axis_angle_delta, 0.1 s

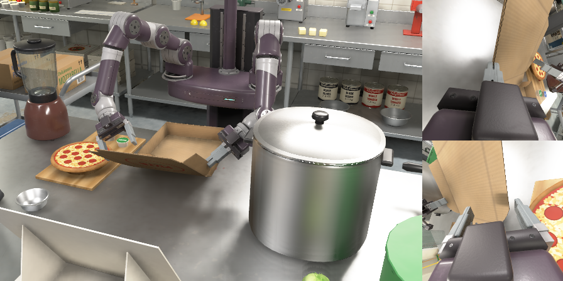R 607 -164 965, 63 63 -46, 40 -77 -50, 94. L 608 151 977, 63 -58 -52, -35 -81 48, 2. Base. Camera 1792 568 1681, -84 -29 -45, -33 94 1

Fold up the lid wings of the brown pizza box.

right position: 0.8 1.0 -1.0; rotation: 0.89 -0.18 0.41 1.2; gripper: 5.4
left position: 0.0 0.0 0.0; rotation: 0.91 -0.39 0.15 0.3; gripper: 0.0
base: 0.0 0.0 0.0
